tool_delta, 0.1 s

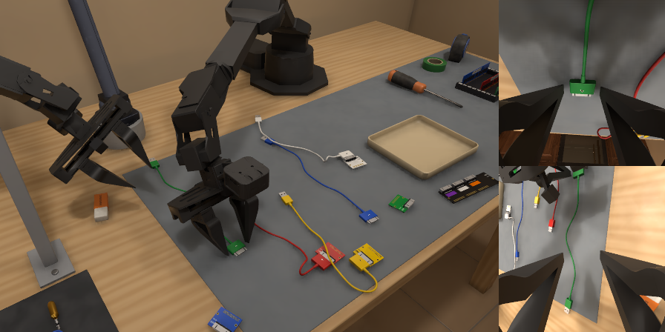R -184 415 528, 61 79 5, -60 51 -62, 39. L -24 483 438, 28 90 -32, 76 0 65, 38. Camera 498, 0 61 79, 100 1 0

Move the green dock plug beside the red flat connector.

R500500500500500500501 L500499500500500500493
